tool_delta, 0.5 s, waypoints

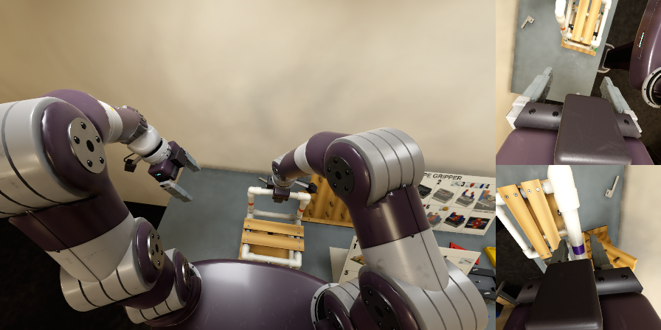R 112 634 378, 4 97 22, 14 -23 96, 44. L -164 485 326, 41 91 -4, -6 -1 -100, 94. Base. Camera 991, 0 78 63, 100 0 0

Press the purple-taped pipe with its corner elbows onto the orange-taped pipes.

R500499463500500500500
